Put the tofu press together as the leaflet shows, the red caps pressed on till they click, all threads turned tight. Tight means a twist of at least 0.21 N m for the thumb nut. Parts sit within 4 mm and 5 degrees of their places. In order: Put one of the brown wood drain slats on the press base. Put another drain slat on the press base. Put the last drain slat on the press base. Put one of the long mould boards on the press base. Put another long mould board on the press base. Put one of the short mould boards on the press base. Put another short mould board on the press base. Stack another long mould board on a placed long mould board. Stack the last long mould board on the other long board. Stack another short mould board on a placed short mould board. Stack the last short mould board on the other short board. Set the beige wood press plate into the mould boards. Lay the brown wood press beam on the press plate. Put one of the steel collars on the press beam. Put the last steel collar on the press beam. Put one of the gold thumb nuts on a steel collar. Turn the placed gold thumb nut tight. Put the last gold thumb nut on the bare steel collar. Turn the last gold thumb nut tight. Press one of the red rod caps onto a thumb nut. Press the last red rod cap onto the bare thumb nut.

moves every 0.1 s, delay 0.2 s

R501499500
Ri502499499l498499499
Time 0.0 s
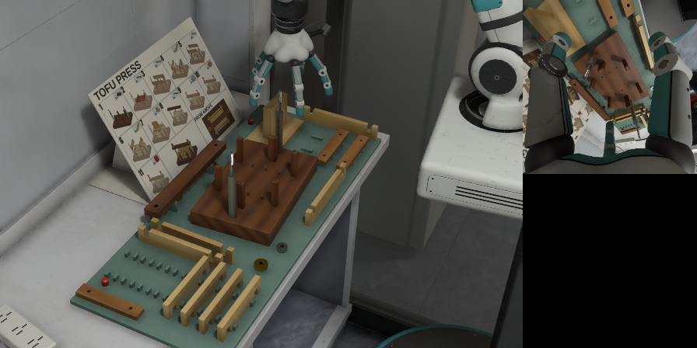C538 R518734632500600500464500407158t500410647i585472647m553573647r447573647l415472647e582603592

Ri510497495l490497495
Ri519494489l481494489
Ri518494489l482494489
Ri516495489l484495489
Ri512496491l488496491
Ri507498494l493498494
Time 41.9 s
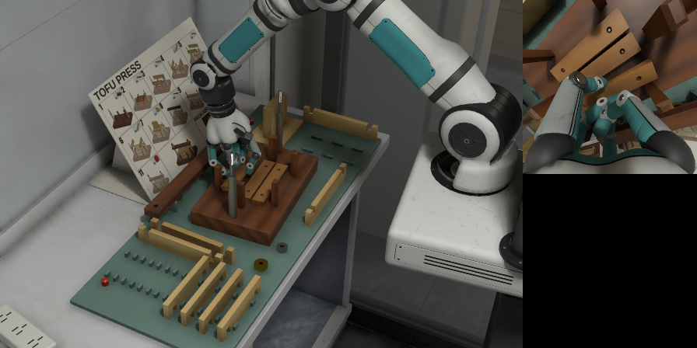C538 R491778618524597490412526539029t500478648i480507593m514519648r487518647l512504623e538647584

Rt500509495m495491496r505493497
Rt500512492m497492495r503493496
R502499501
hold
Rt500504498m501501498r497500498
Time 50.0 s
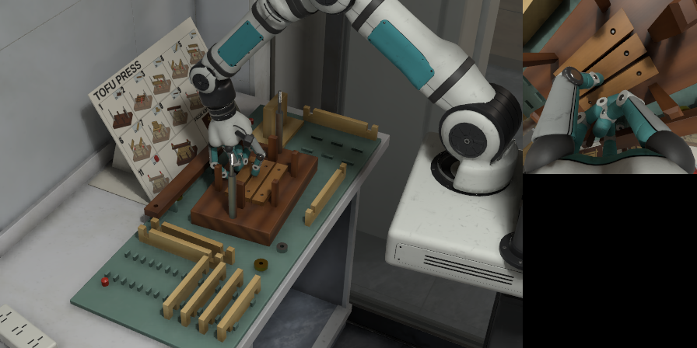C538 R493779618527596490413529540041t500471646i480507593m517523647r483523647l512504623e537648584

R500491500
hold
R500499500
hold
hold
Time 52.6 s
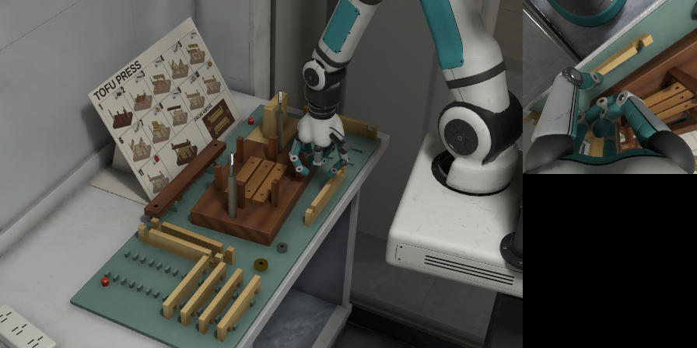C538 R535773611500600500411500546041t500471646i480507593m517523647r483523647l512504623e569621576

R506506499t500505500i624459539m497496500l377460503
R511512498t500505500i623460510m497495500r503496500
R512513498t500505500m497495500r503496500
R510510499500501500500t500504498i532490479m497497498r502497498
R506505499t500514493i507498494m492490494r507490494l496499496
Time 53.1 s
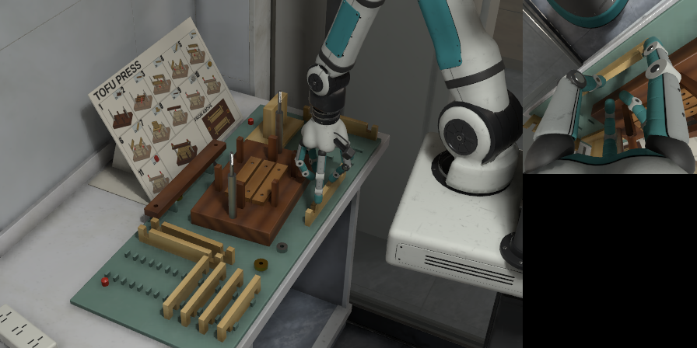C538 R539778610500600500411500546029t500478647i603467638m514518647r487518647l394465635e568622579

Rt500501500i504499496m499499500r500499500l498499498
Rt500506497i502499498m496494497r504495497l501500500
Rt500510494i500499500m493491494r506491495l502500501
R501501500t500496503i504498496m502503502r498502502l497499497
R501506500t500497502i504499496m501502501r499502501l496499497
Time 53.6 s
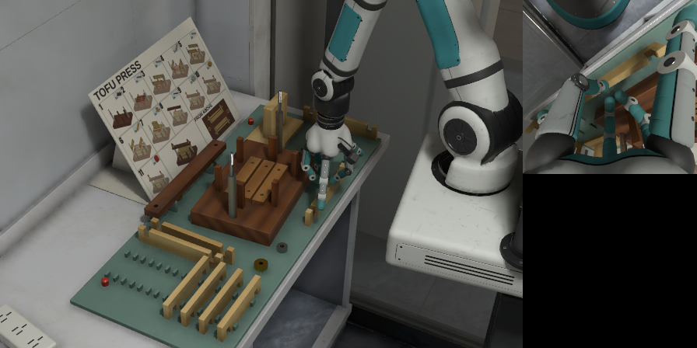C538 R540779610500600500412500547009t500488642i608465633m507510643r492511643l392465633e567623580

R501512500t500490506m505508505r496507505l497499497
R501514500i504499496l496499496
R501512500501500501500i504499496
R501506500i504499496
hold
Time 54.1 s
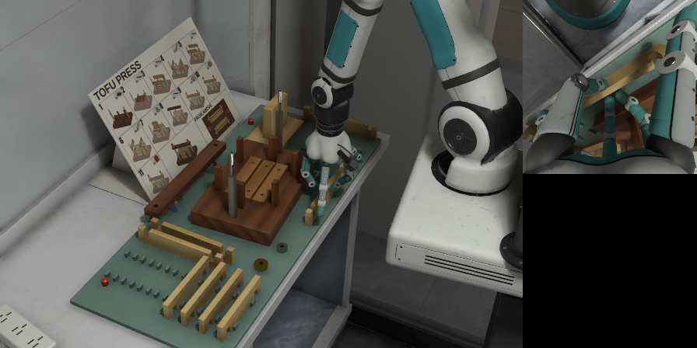C538 R540785610500600500412500547021t500481646i609465632m511515646r489515647l389464630e564627584

hold
Rt500501500m499499500r501499500
Rt500505500m497496500r503496500
hold
Rt500505500m497496500r503496500
Rt500505500m497495500r504495500
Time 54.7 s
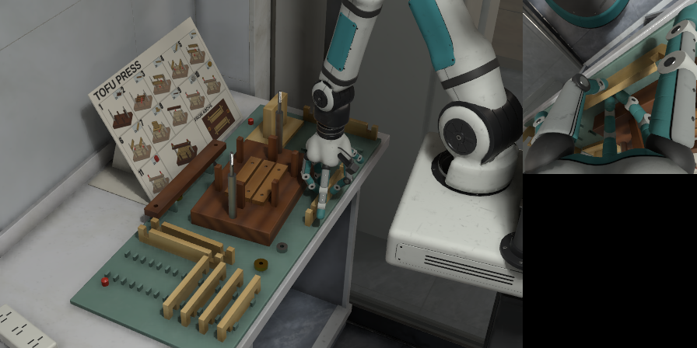C538 R540785610499600500412499547016t500484646i609465633m509513647r490513647l387463629e564627584

Rt500499500m497495500
Rt500504498m497496498r503496498
Rt500514491i501499499m493490492r507490492l504501504
Rt500524484i498500501m489485486r511484486l506502505
Rt500526482i495501504m488483485r512482485l506502505
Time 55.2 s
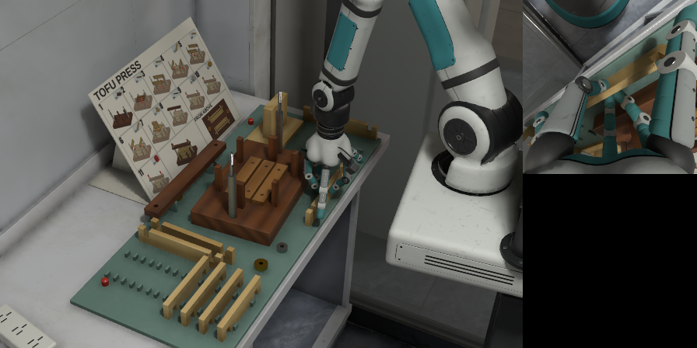C538 R540785610499600500412499547009t500486647i609465633m507510647r493510647l388464630e564627584

R500497499i494502504l506502505
R500488499t500524483i496502503m489483487l506502505
R501476500r511482486l506502505
R502461500i501500500l506502504
R501450500l506502504
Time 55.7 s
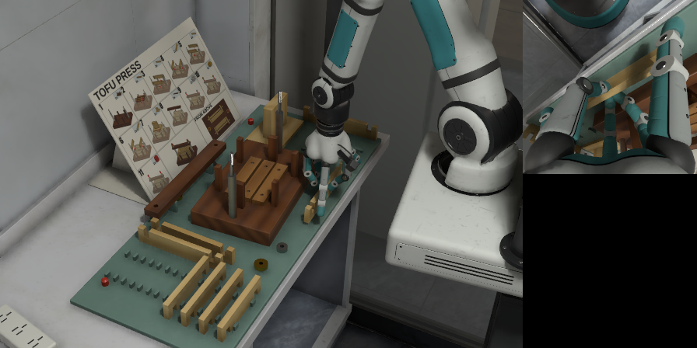C538 R540780610499600501412499547007t500488646i598468641m506509646r494509646l397467638e567624580

R497444501
R493444501i500500499r510482486l506502503
R485446502499499499500i498500501m490482487
R477448504i496501502l504501502
R469453506500499500500i494502503l505502502
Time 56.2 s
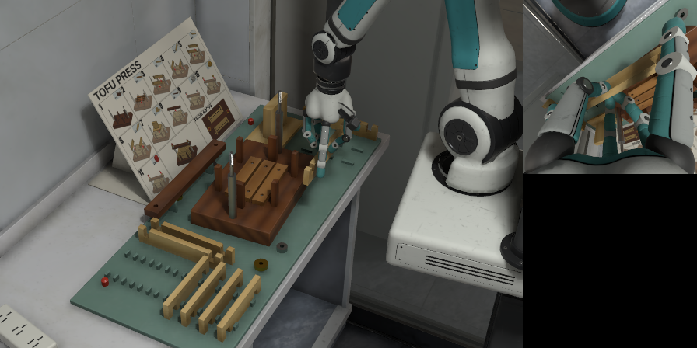C538 R537751611499600501411499547007t500488646i599468640m506509646r494509646l406469643e583612561

R461460507500498500500
R455467509i495502502
R451474510499498500500i495502502
R448482510499497500500
R447490509
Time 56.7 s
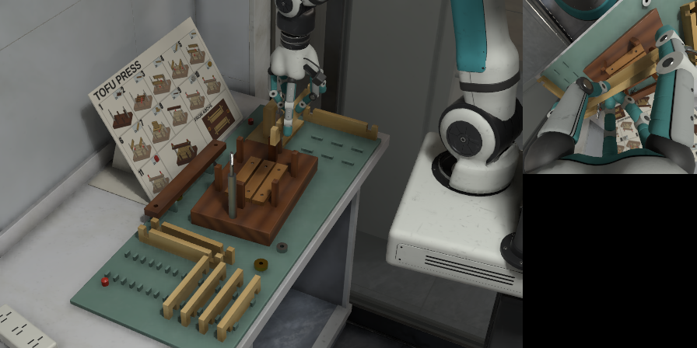C538 R514730615500600500410500544007t500487646i591471644m506509646r494509646l411471645e580613560

R450507508500498501500
R457525508m491482487r509481486
R472541506500499501500
R486551503
R496554501
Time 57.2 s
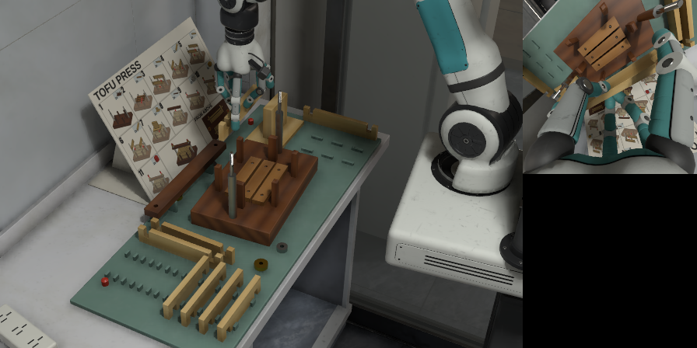C538 R490738619501600500409501541007t500487646i589471645m506509646r494509646l411471645e561622570

R501552500
R503545500
R502537500
R502527500
R502518500
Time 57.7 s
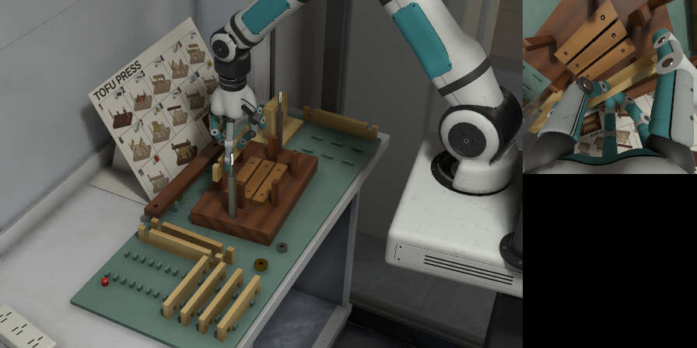C538 R488765619500600500409500541007t500487646i589471645m506509646r494509646l411471645e550632578

R502508500
Rr508481486
hold
hold
R499501501500499499500
R497502501500499498500
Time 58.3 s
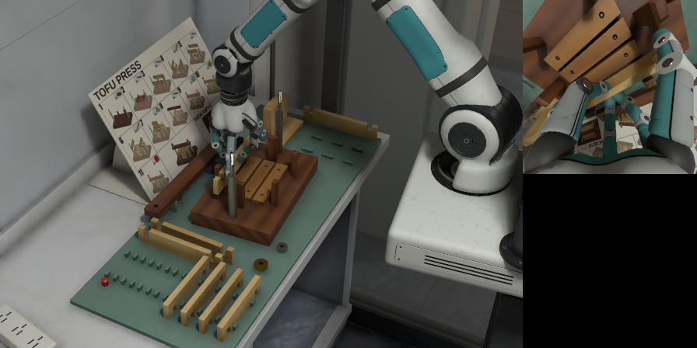C538 R488770620500600500409500541007t500487646i589471645m506509646r494509646l411471645e548635579

R498503501
R500504500m492481487r507480486
R501506500500500500500
R501507500
R501507500
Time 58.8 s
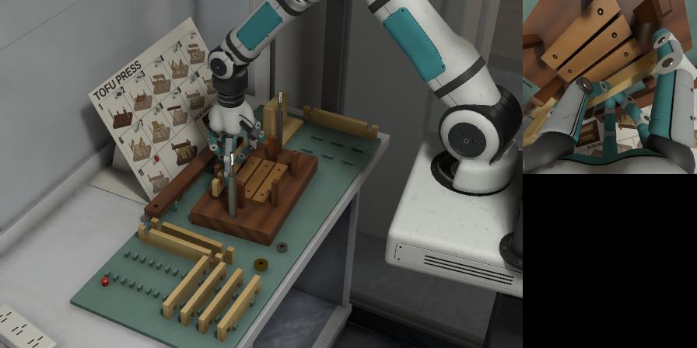C538 R487772620502600500408502540007t500487646i589471645m506509646r494509646l411471645e546637580

R501506500
R501504500
R501502500
hold
hold
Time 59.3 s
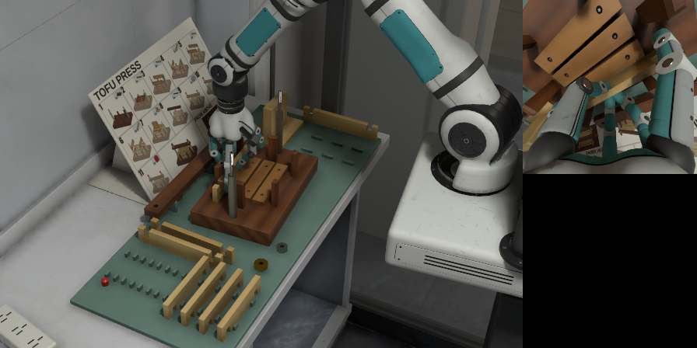C538 R488776620502600500408502540007t500487646i589471645m506509646r493509646l411471645e544639581

Rt500513492m496490494r504490494
Rt500501500m500499500r500499500
Rt500499500m500501500r500501500
Rm501501500
Rt500500499r499500499
Rt500499499i502499499m501501499r499501499l498499499
Rt500496499m503503499r497503499
R501498500t500495500m503504500r496504500
R501488500t500497500i502499499l498499499
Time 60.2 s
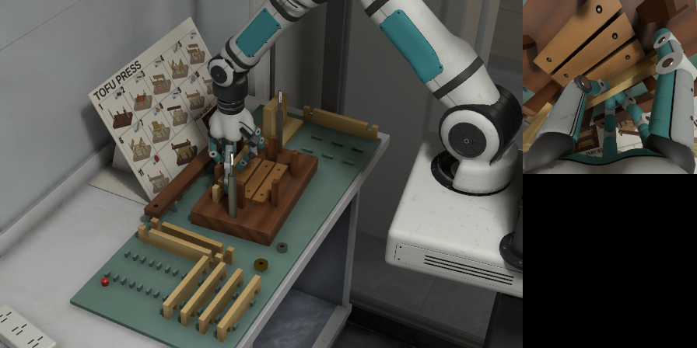C538 R488776620502600500408502540014t500484646i590471644m508512645r492512646l410471644e544639581

R501475500i510497495l490497495
R501459500i512496493m501501501l488496493
R501449500t500500501i513496492l487496492
R501443500i512496491l488496491
R502442501500501499500i510497493l490497492
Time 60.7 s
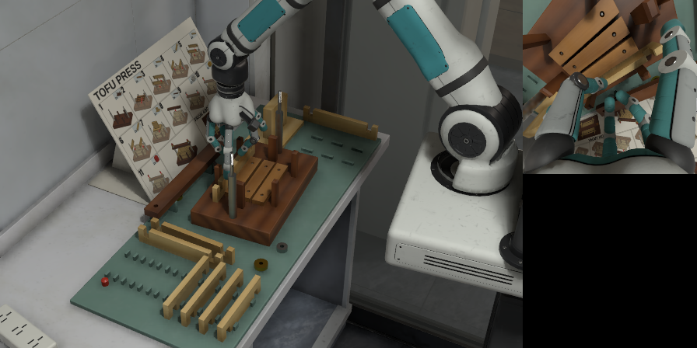C538 R488760620502600500408501540022t500481646i601467638m511515647r489515646l398467638e551631577

R506443506500504499500i507497494l493498494
R512447512499509500500i504498496
R524460522499516500500i502499498l497499498
R534477531500523499500
R539496537500527499500
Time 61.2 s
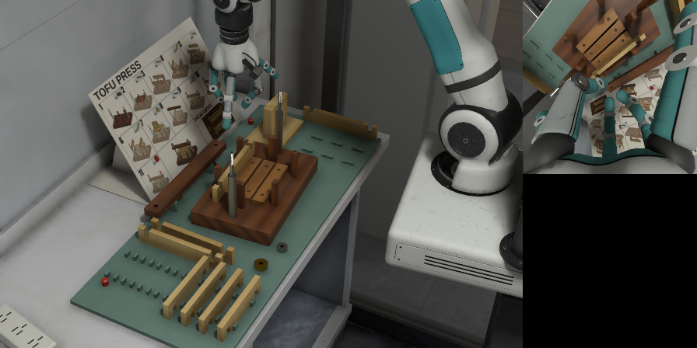C538 R493731625502600499415502552022t500481647i612463630m511515647r489515646l388464630e564621571

R540510539501528499500
R541517538501529499500
R541518537501529499500
R541518537501528499500
R540518538501528499500
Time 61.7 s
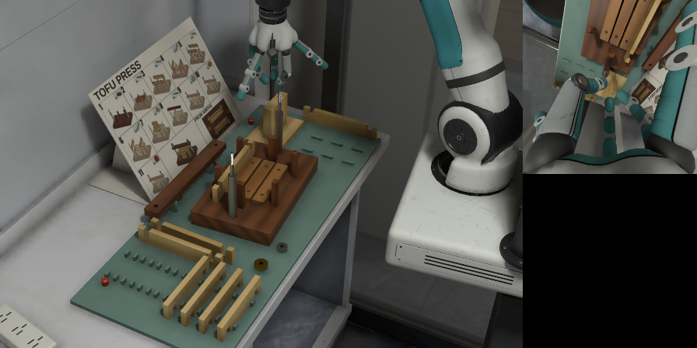C538 R515736646503600499454502589022t500481647i613463629m511515647r488515646l387463629e570622579

R540518538501528499500
R540518537501528498500
R540518537501528498500
R540520536502527499500
R538526534502526499500
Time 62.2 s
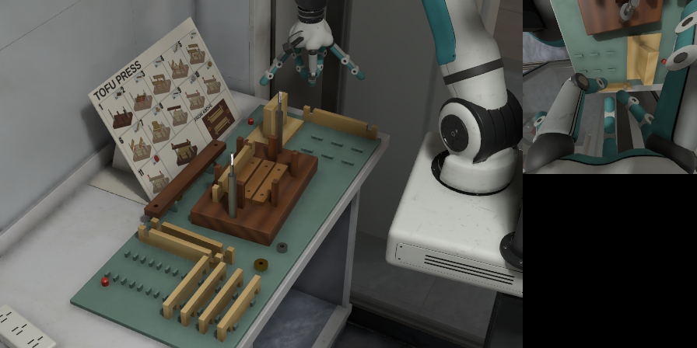C538 R537746667504600497507502600022t500481647i613463629m511515647r488515646l387463629e574628593

R533532530501524499500
R525539524501518499500
R518544516502512499500
R511542508502507500500
R505535502501503500500
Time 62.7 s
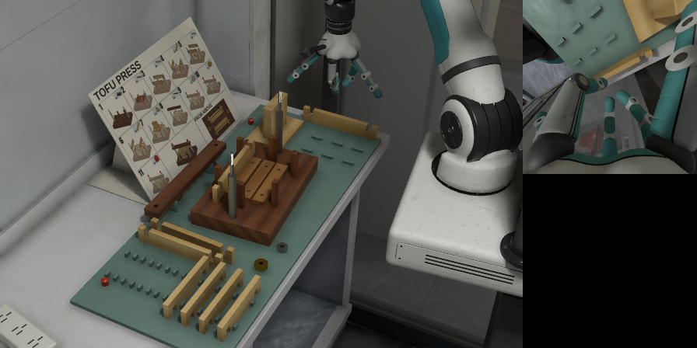C538 R553766682505600497545501590022t500481647i613463629m511515647r488515646l387463629e577641608

R501526500
R500517499
R500508498
hold
hold
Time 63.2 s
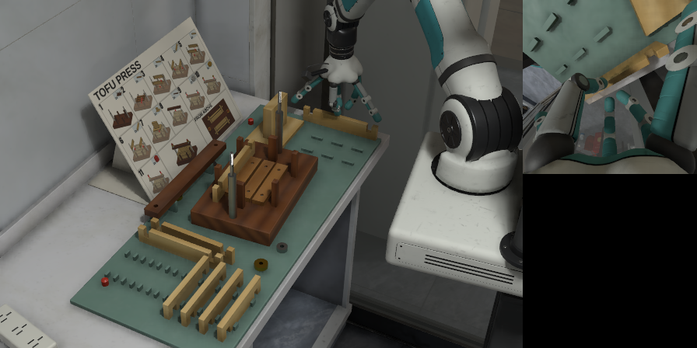C538 R554779683505600497547500588022t500481647i613463629m511515647r488515646l387463629e576648613

R501499499
hold
hold
hold
R500499498
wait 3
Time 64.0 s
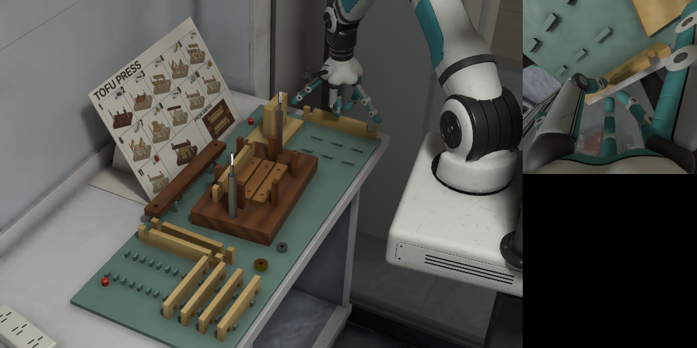C538 R554779683505600498547500588022t500481647i613463629m511515647r488515646l387463629e575648613

R501505499
R501511499
R501513499
R500510499
R501506498
hold
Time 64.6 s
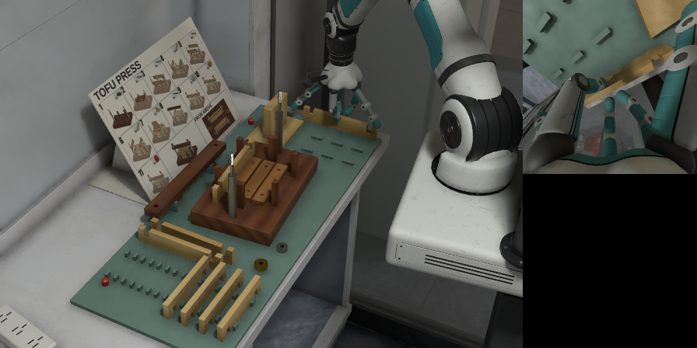C538 R554784683505600497547500588022t500481647i613463629m511515647r488515646l387463629e575651615

hold
hold
Rt500504500m498497500r502498501
Rt500505500m497496500r503497501
Rt500506500m497496500
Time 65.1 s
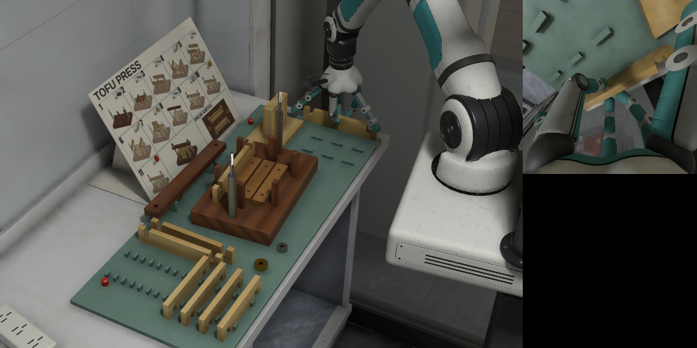C538 R554785683505600498547500588021t500481647i613463629m511515647r489515646l387463629e575651615

Rt500506500m497495500r504495500
Rt500506500m497495500r504495500
Rt500500499m500499499r504494499
R500499499t500510493i498501502m495492494r505492494l502500502
Rt500520486i494502505m490486488r509486488l505501504
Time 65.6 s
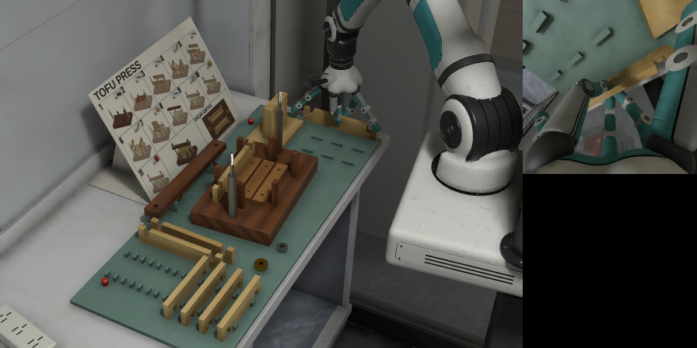C538 R554785683505600498547500588011t500486648i613463629m508511648r492511648l387463629e575651615

Rt500527481m486481485r512482484l506502505
Ri494502505m488482486l506502505
R501492499i494502505l506502505
R501480499i494502505r511482486l506502505
R499465497500501500500i494502504m489482487l506502505
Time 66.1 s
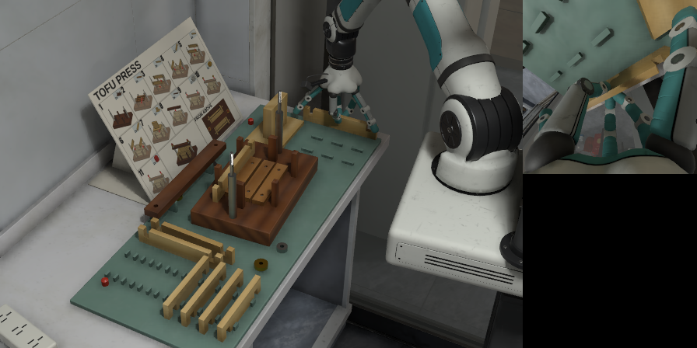C538 R554784683505600498547500588007t500488646i605466635m506510646r494510646l394465635e575650615

R497453492500504500500i494502504l506502504
R491450482500510500500i494502504l505502503
R484457469500517500500i493502504m490482487l502501502
R478465459500523500500i494502504l504501502
R476470454500526501500
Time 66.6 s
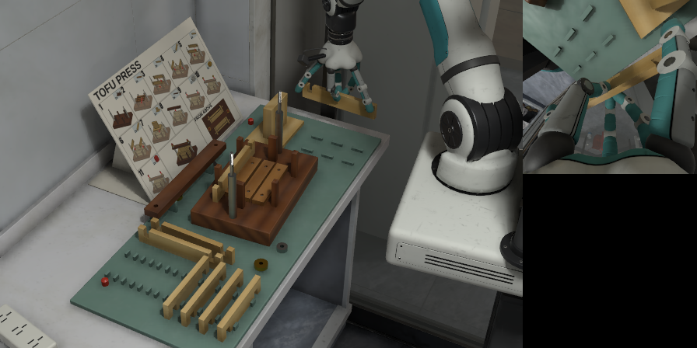C538 R550762675504600498560499580007t500488646i596468642m506510646r494510646l402468641e576635603

R475472451500528501500i497501502m490481487r510481486l503501502
R475473451500528501500i499501500l503501502
R475473452500527500500
R475473452499527500500l501500500
R475474452499528501500i498501501
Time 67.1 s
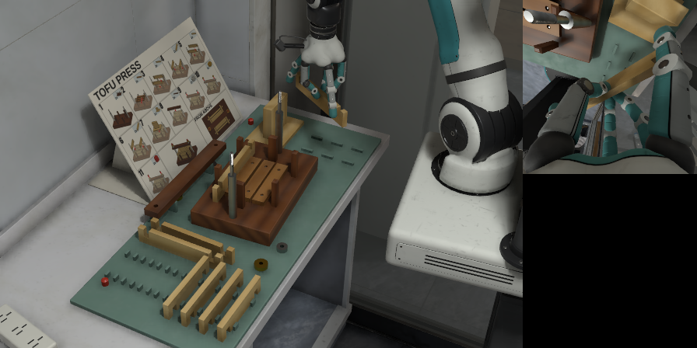C538 R536747649502600497592499540007t500488646i592470644m506510646r494510646l406469644e576621582

R475474452499528501500
R475473452499528501500i497501501m491481487l502501501
R475473453498527500500
R475481454498527500500
R476494455498526500500
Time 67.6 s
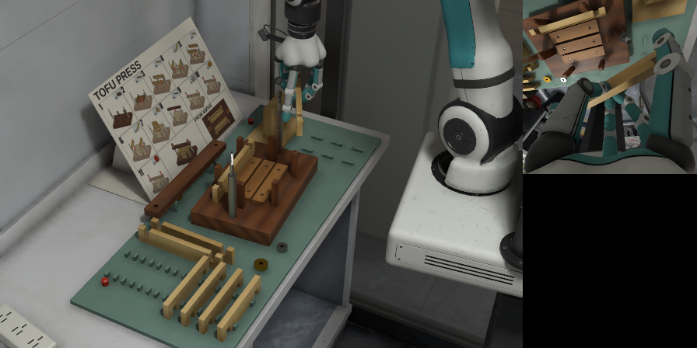C538 R521733623500600496599500488007t500488646i589472645m506510646r494510646l408470644e580613564

R482515465499520501500r509481486l502501501
R491540483499510501500
R498555496499503500500
R500558501
R501552501
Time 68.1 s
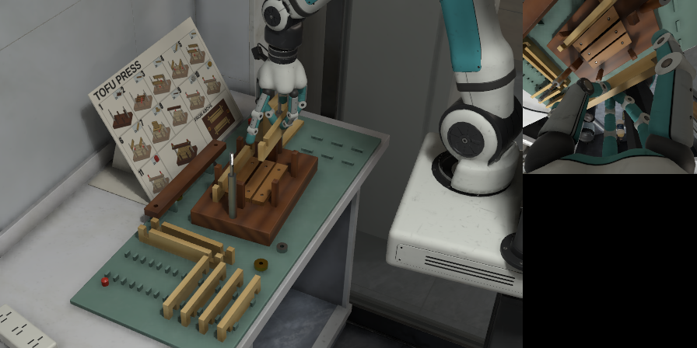C538 R513746608499600495592499460007t500488646i589472645m506510646r494510646l410471645e573615564

R502544500500500501500
R502534500
R502524500m492480487l501500500
R501514501
R501505500
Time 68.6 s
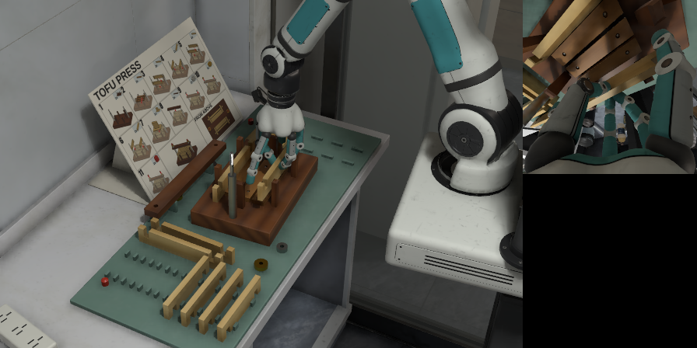C538 R513768608498600495592499460007t500488646i589472645m506510646r494510646l410471645e561623574

R501500500
hold
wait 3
R501499501
Rm493480486r508480486
hold
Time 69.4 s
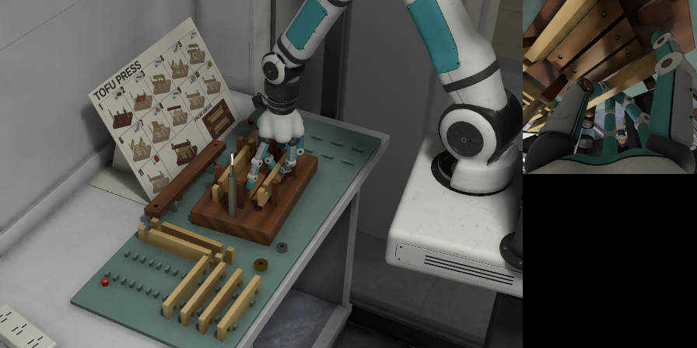C538 R513770609498600495592500460007t500488646i589472645m507510646r494510646l411471645e560624575

hold
R503501499502500500500
R504502498503500501500
R504503498502500501500
R502504499
